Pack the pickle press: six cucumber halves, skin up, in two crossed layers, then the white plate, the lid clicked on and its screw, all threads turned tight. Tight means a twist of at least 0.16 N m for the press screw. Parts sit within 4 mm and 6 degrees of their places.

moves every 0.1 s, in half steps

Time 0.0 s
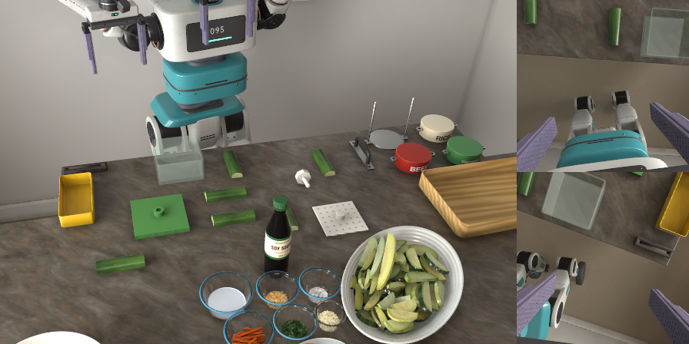C538 R409686602500600500411500455128e351639646 L483676631500600500411500454128e533622684

hold
hold
R498500498500504498500
R492500496500508496500
R488502492500512494500
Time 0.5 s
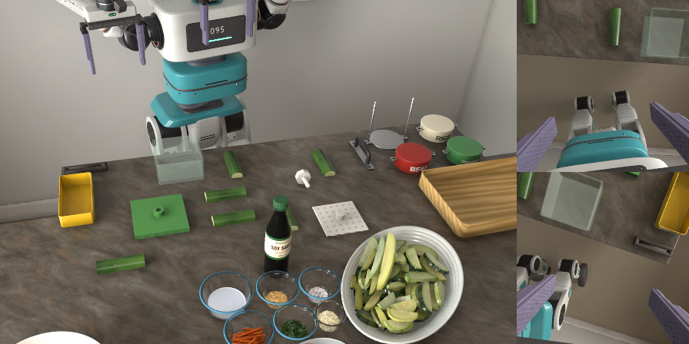C538 R408686602502600500409502458128e350640646 L483676631500600500411500455128e533622684

R484502488500516490500
R480504486502520488500
R476508484504524486500
R474510482504528484500
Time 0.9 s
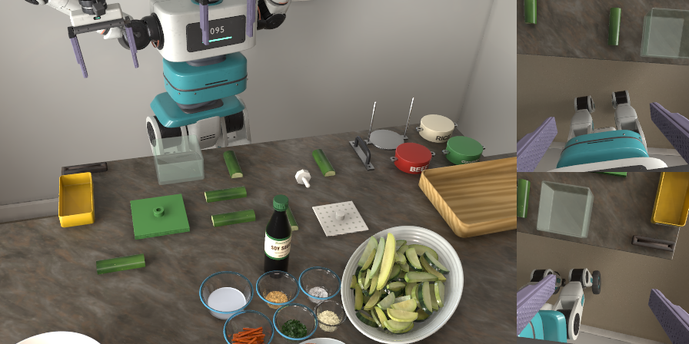C538 R403687599513599500404513475128e344647647 L483676631500600500411500455128e533622684

R474514480506530484500
R476518478508532482500
R478524476510534480500
R482530474512532480500e478560486
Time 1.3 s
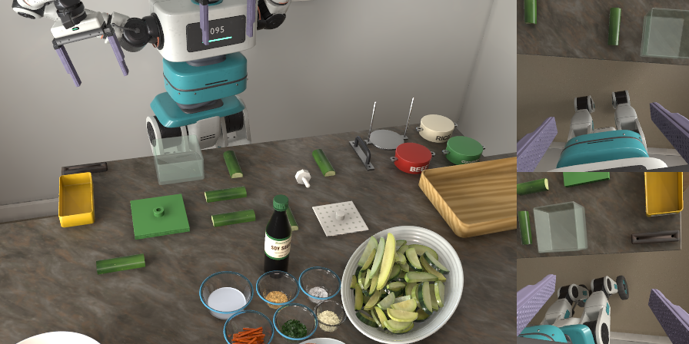C538 R397692594528596501404528501128e338658647 L483676631500600500411500455128e533622684

R488534474516532482500e480566480
R497538472518530482500e487566470
R505540470520528484500e493562466
R515542472522526488500e501562456
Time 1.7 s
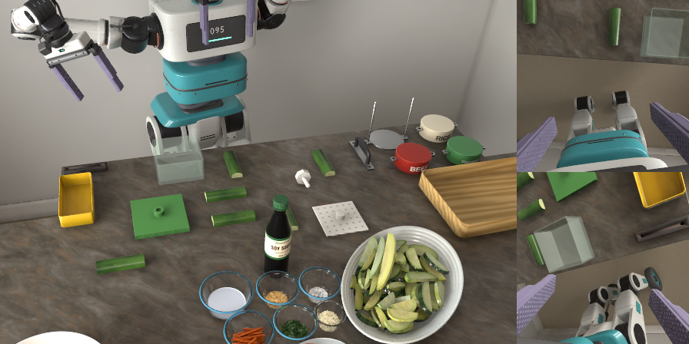C538 R397701587543590507412540527128e335673641 L483676631500600500411500455128e533622684

R525542472522524490500e507560452
R535540469522522494500e513554448
R543538471522520498500e521542442
R552534473522516502500
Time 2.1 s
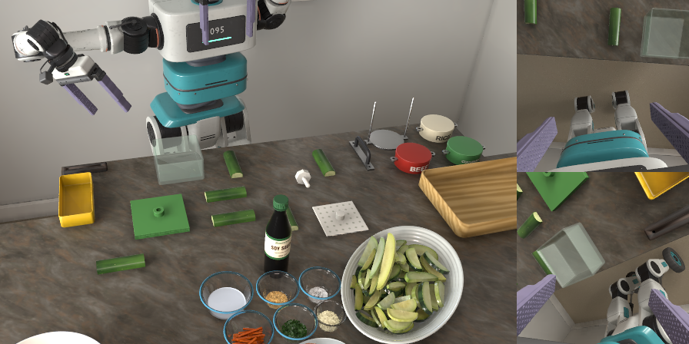C538 R406709581549586515420537548128e338685630 L483676631500600500411500454128e533622685

R556528473520514506500e537526437
R558524473516514510500e539510439 Le502496500
R556518475512514514500e541496443 Le502502500
R556510475510514520500e547484443 Le500504500
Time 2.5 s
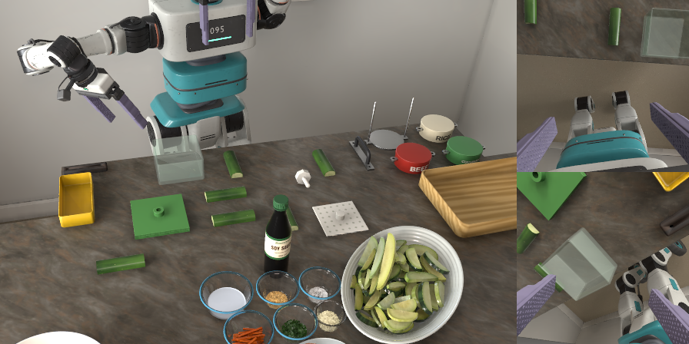C538 R418714575543588521423523560128e346688616 L483676631500600500411500455128e534622684

R550506477506514522500e547474451
R542502477502514524500e543472459
R536498477498516524500e545462463
R530494477496518524500e540458473
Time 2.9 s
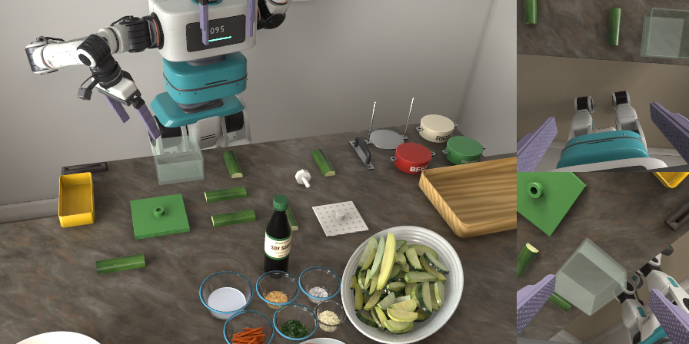C538 R427714569528594519428508569128e357681605 L483676631500600500411500454128e533622684

R522488478492518524500e538456479
R514486476490518524500e536456483
R508484478490516522500e532456489
R504482478490516518500e526458496
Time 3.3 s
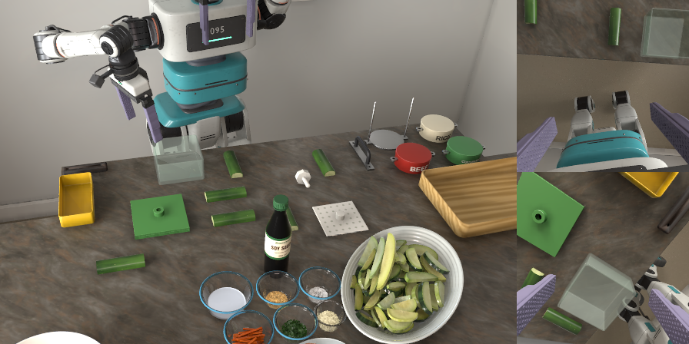C538 R430711564513599510437500578128e365671601 L483676631500600500411500455128e533622684

R502482480488516516500e524460498
R500482482488514514500e520466500
R498484484490512512500e516472502
R496486488492510510500e512478502
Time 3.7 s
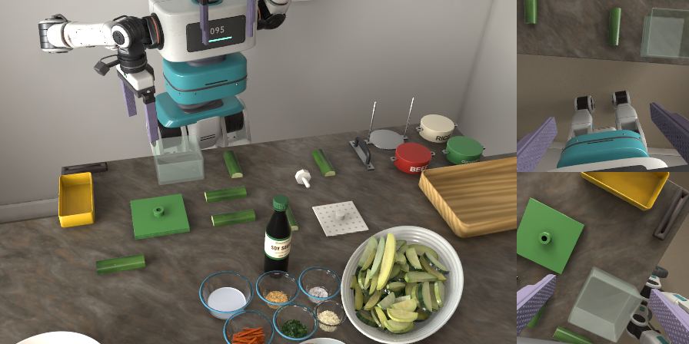C538 R430707560503600502446500584128e370663601 L483676631500600500411500455128e533622684

R496488492494508506500e508484502
R498494496496504504500
R500498498
hold
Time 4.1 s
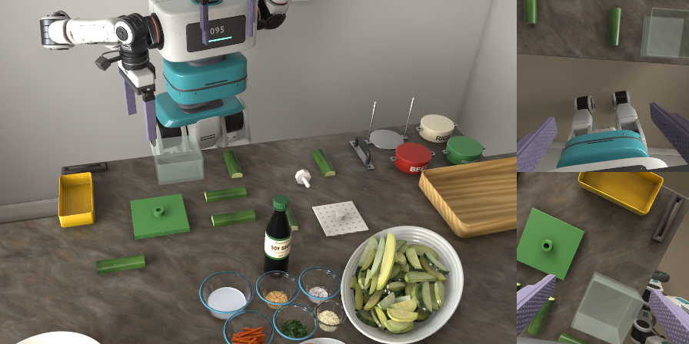C538 R429706560500600500448500586128e371661601 L483676631500600500411500455128e533622684

hold
hold
B500500494
B500500483
B500500468
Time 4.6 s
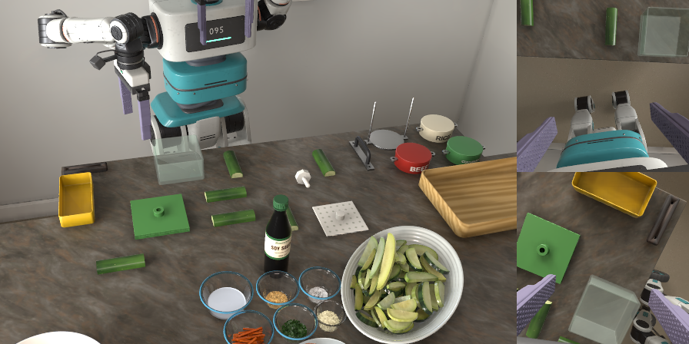C538 R424706561500600500451500587128e369661603 L480676630500600500409500458128e533622683

R496500500 B500500455
B500500445
L498500500 B500500437
L498500500 B500500431
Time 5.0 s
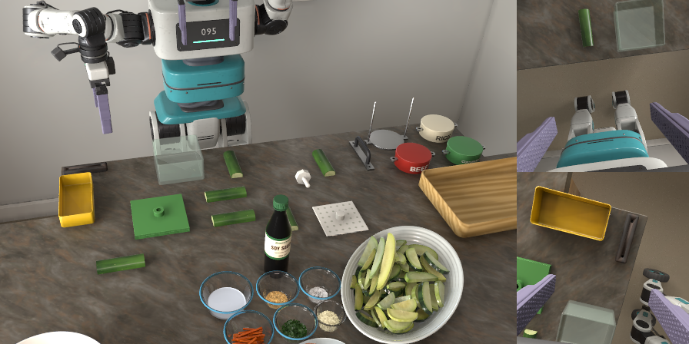C538 R403706567500600500465500594128e353661619 L469676627500600500404500472128e529622670

R498500502 B500500429
B500500430
R500500500500502500500 B500500435
B500500442
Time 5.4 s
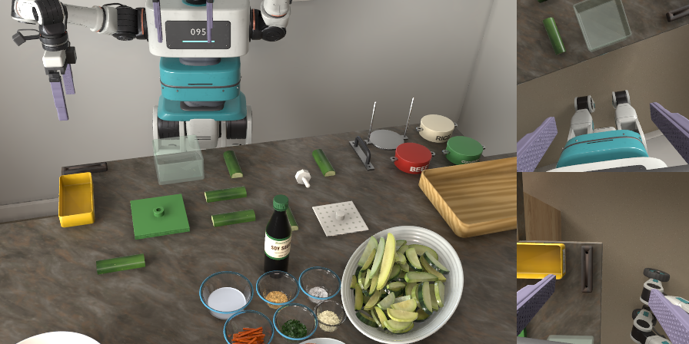C538 R372706584500600500489500599128e337661643 L450676626500600500400500495128e520622655

B500500451
B500500462
R502500498 B500500476
B501500490
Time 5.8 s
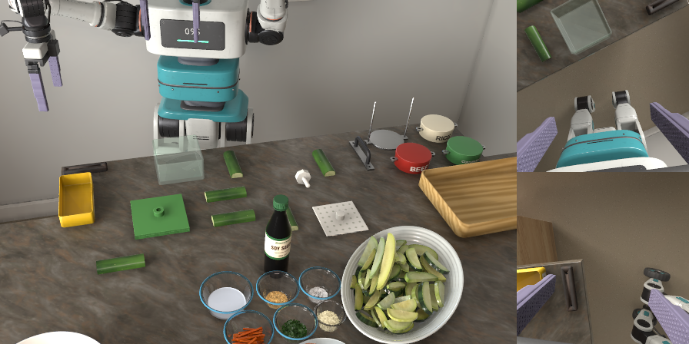C538 R360706593500600500499500600128e331661658 L443676627500600500400500506128e514622648

R504500498502498500500 L504500498 B507500499
B520500501
B535500501
B547500500
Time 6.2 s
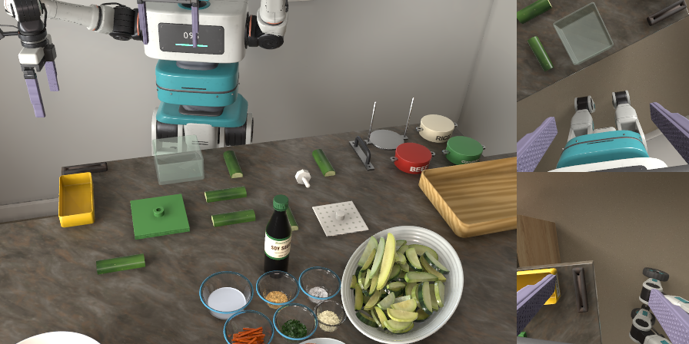C538 R360706582500600500498500600128e331661649 L443676616500600500400500506128e514622639

B554500500
B556500501
B553500501
B546500500
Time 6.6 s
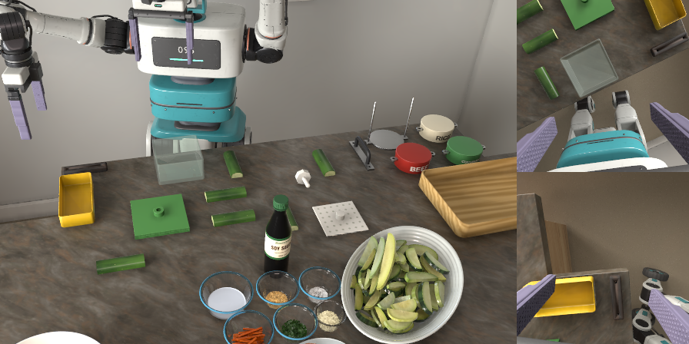C538 R359706556500600501498499600128e330661625 L441676591500600500400500505128e512622615

B534500500
B519500500
B506500503
B502500515
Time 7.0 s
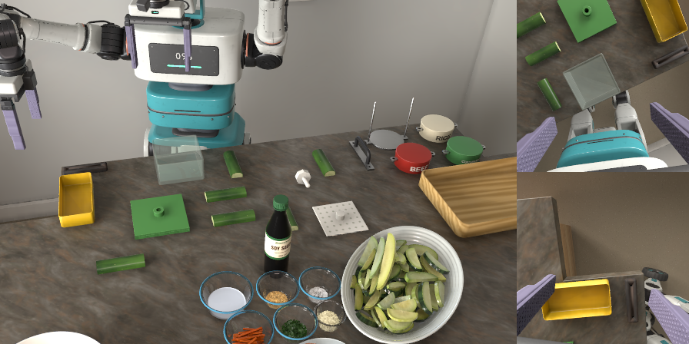C538 R360706548500600501497499600128e330661614 L441676584500600500400500504128e512622605

B505500533
R504500496 B510500548
R504502494 B513501556
R502500498 L502500500 B513501557
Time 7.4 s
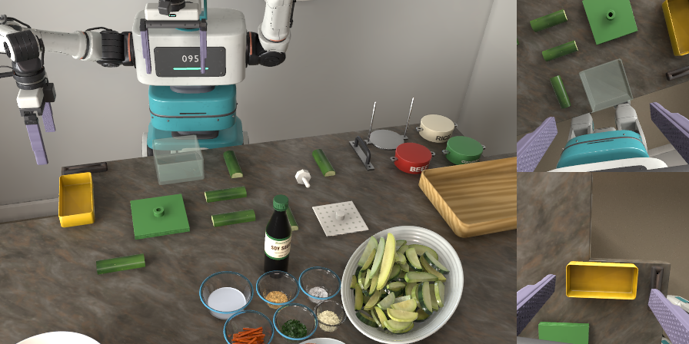C538 R378706531500600501482499598128e337661594 L453676578500600500401500489128e519622610

B511501549
B507500535
R496500502498500500500 B503500516
L496500502
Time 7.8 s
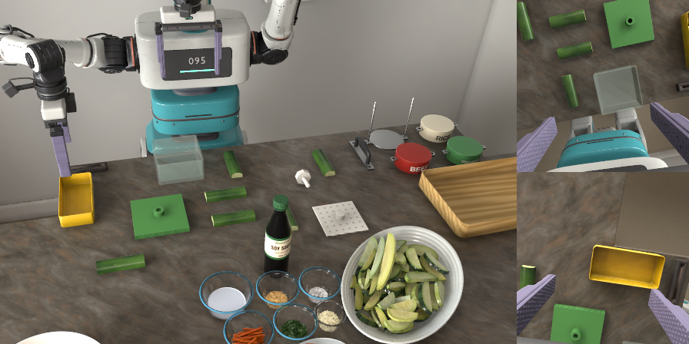C538 R390706522500600500474500596128e345661578 L461676576500600500402500481128e524622614

hold
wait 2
R500500500
hold
hold
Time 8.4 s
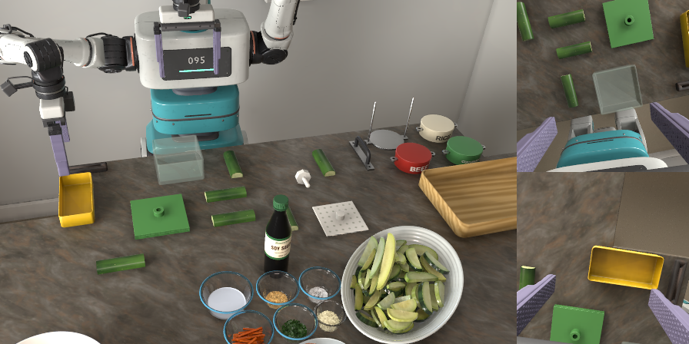C538 R389706523500600500474500597128e344661579 L460676577500600500402500481128e524622614

hold
L518514504500500500460
L540528505500498500460
L560540507500498500460
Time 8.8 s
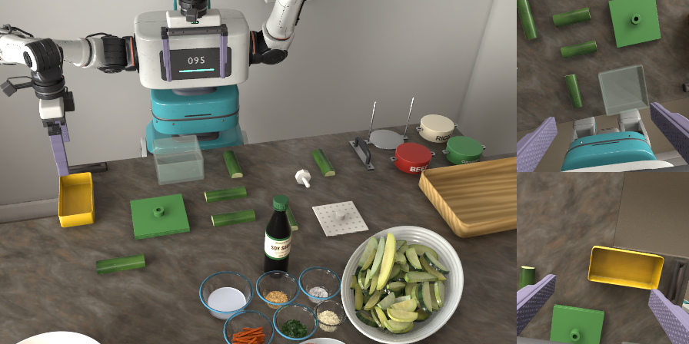C538 R389706523500600500474500597128e344661579 L466680577500600500402500480128e529623614

L574552511e574512517
L586560512500498500460e582516525
L592562514500498500460e588524526
L596564514500498500470e586532526
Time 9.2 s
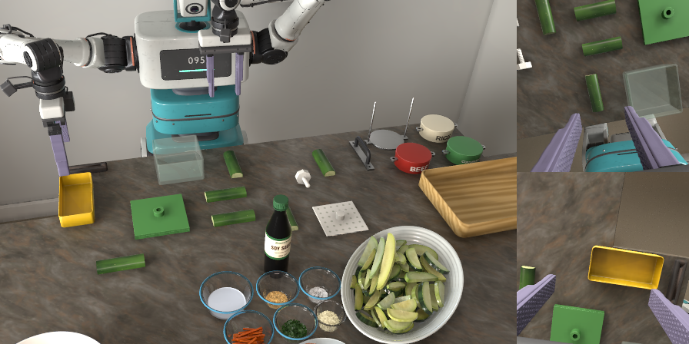C538 R389706523500600500474500597128e344661579 L486693580500600499402499479051e547627619

L596566514e585538528
L596564514502498498500e581544531
L596564514e575548535
L596564512500498498500e573554539
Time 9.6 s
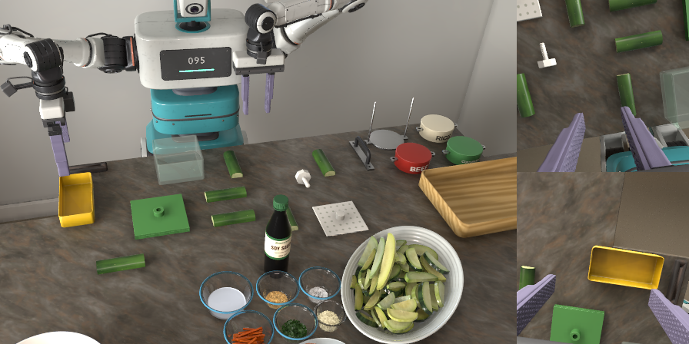C538 R389706523500600500474500597128e344661579 L505706582500600500402500478050e566637626

L596564512e571560543
L594566514500498500500e565566547
L594566514e565582547
L594566514500498498500e559592545
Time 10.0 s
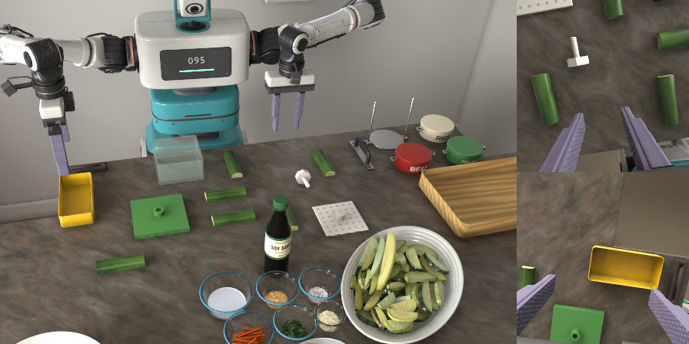C538 R389706523500600500474500597128e344661579 L528723585499600500403499477050e582653636

L596568514
L594570512500498498500
L590570512500496498500e525590552
L578564511e517578548
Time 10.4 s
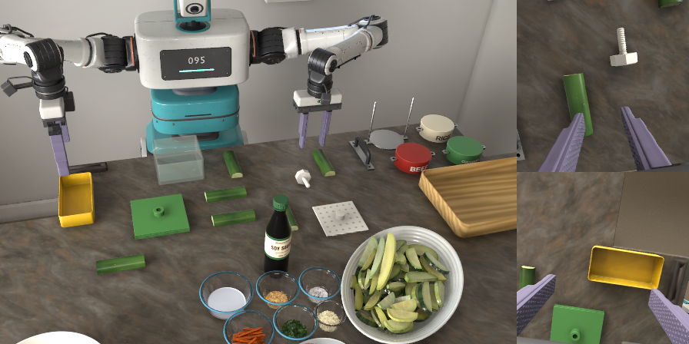C538 R389706523500600500474500597128e344661579 L548739588499600500403499475050e591674649

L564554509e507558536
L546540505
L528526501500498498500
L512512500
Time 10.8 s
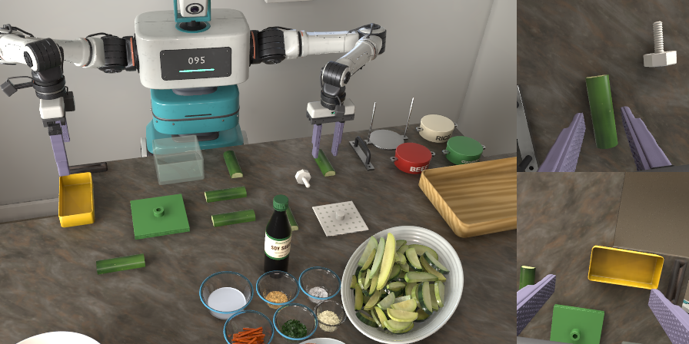C538 R389706523500600500474500597128e344661579 L557747589499600500403499474050e593684655

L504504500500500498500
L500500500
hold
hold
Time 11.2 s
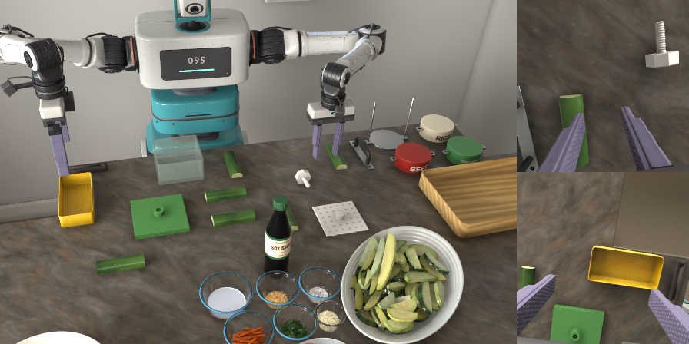C538 R389706523500600500474500597128e344661579 L557747589500600500403500474050e593684655

hold
hold
L500478500500502500500
L504458504500504500500
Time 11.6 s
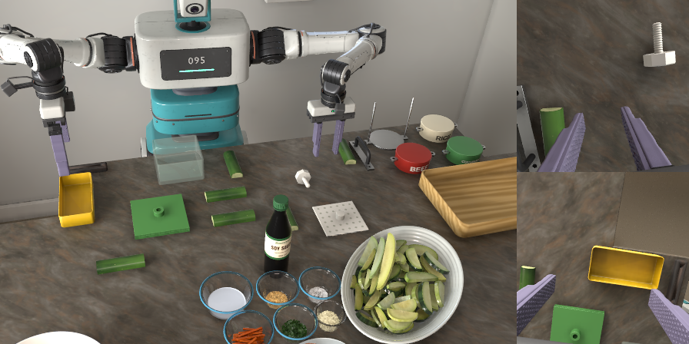C538 R389706523500600500474500597128e344661579 L557744589500600500403500475050e593683655

L520458518500504500500
L535474531500506500500
L541508537500506500500
L539540535502504500500
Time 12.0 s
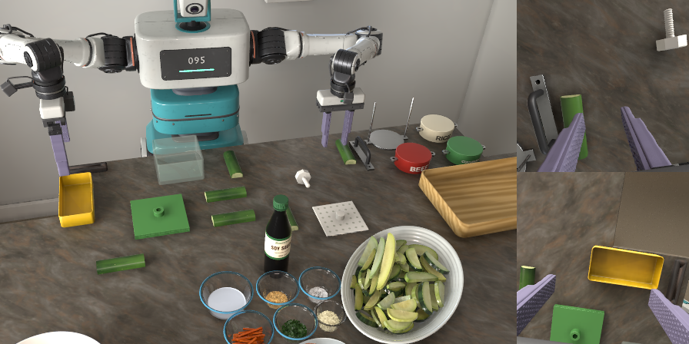C538 R389706523500600500474500597128e344661579 L565742596500600499402499479050e592689663

L529542527502504500500
L518526518
L510512508500502498500
hold
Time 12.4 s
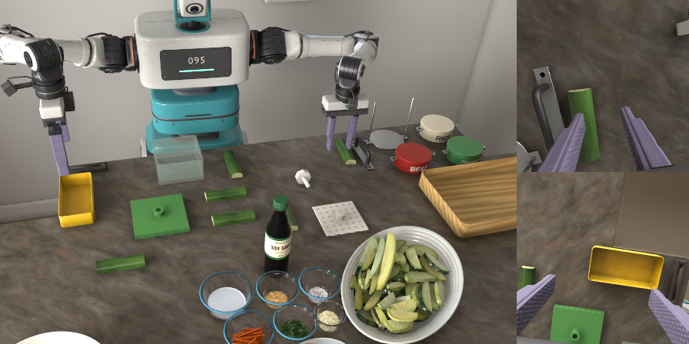C538 R389706523500600500474500597128e344661579 L568747599500600500402500481050e591695669

hold
hold
L512500510500502500494
L526500518500504500500
L528504519500504500500
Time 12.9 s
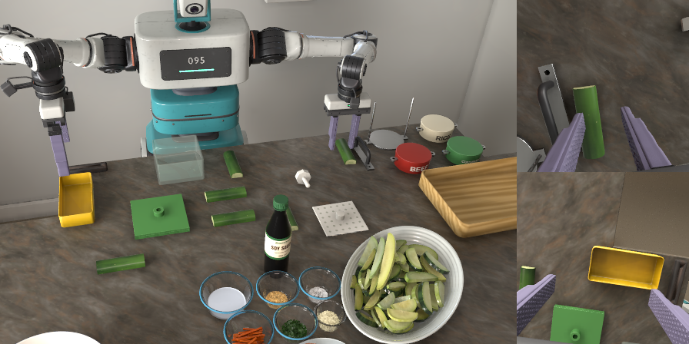C538 R389706523500600500474500597128e344661579 L571747601500600500401500483050e590697672

L524506516
L514510510
L506516504
L502520500
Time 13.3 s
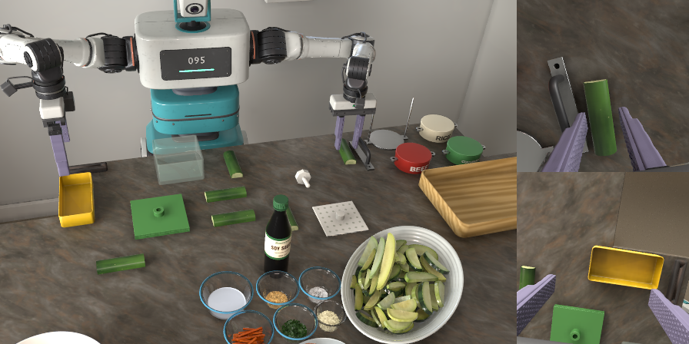C538 R389706523500600500474500597128e344661579 L575749603500600500401500484044e589700675

L500522500
L500520500
L500516500500502500487
L500508500
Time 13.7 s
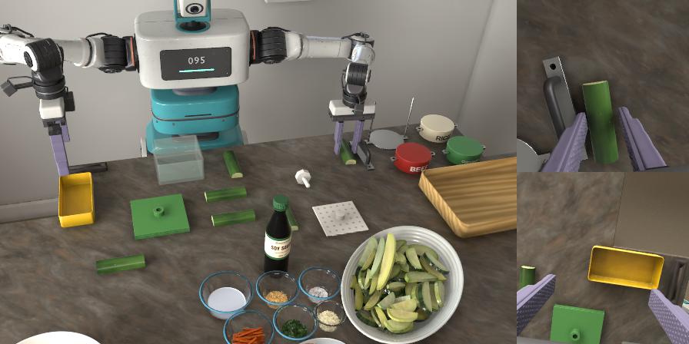C538 R389706523500600500474500597128e344661579 L575754603500600500401500484044e588700676

L500502500
hold
L500496500
L498476500
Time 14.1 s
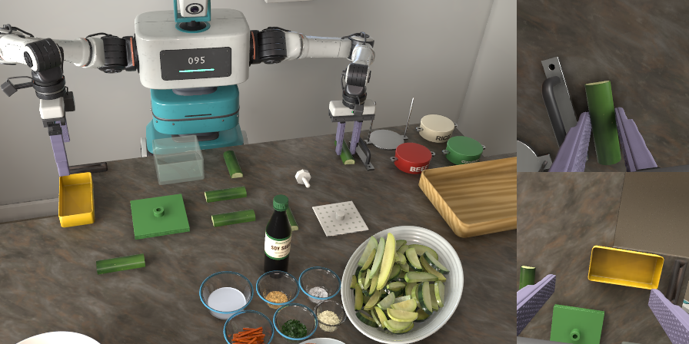C538 R389706523500600500474500597128e344661579 L575754603500600500401500485034e588700676

L490454498500500500496
L464440491500498500500
L436436483
L408446480
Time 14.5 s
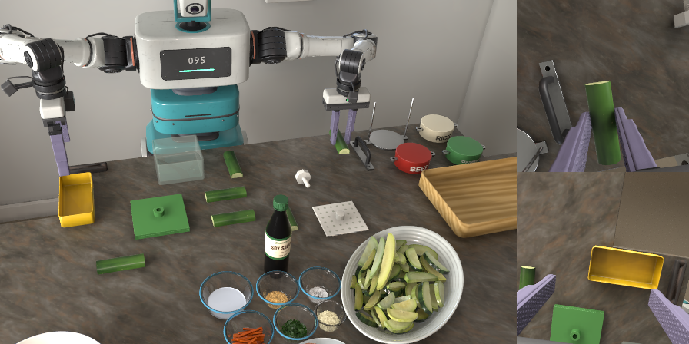C538 R389706523500600500474500597128e344661579 L567742601501600500401501484033e591695670

L390460476500498502500
L381472472500496502500
L377480472
L375486472500498504500e484412394
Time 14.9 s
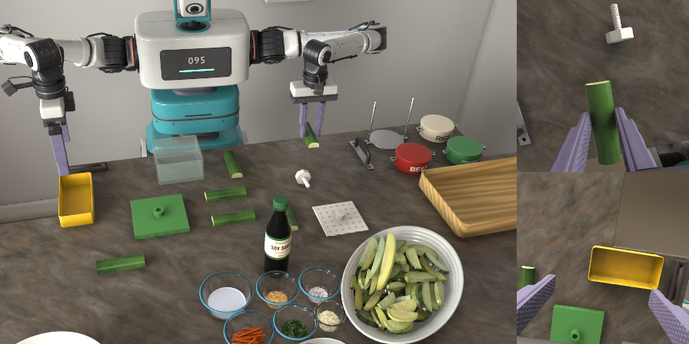C538 R389706523500600500474500597128e344661579 L542734596502600500402502482033e592679650

L375488472500498504500
L375490472500496502500
L375494470
L375496470498498504500e422434389
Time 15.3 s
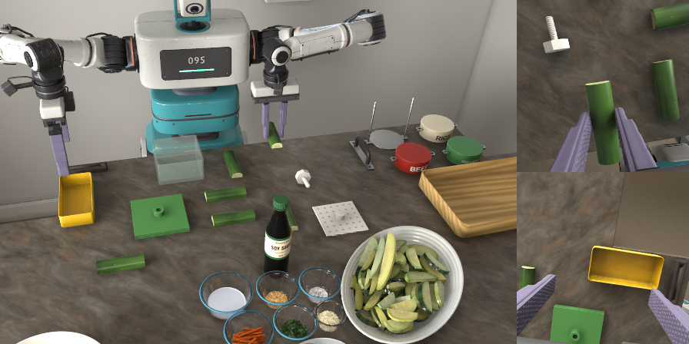C538 R389706523500600500474500597128e344661579 L514732590502600501402502480033e581660622

L375496470498498504500e410442398
L375496470498498504500e398454406
L373500470500496504500e392466414
L373500468e387478422
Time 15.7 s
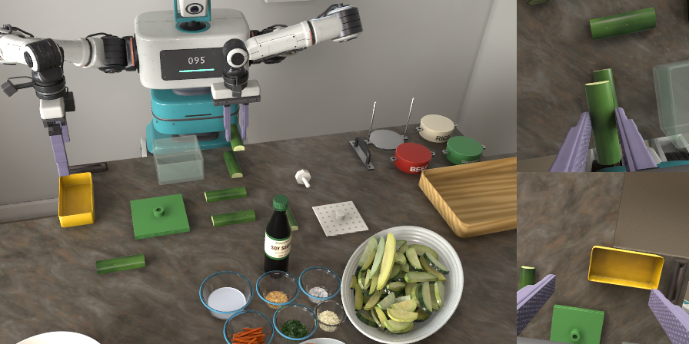C538 R389706523500600500474500597128e344661579 L487732585501600500403501478033e558648601

L373500468e385486434
L375500468498498502500e383492446
L377500470498496502500e387500456
L392502474e399504470
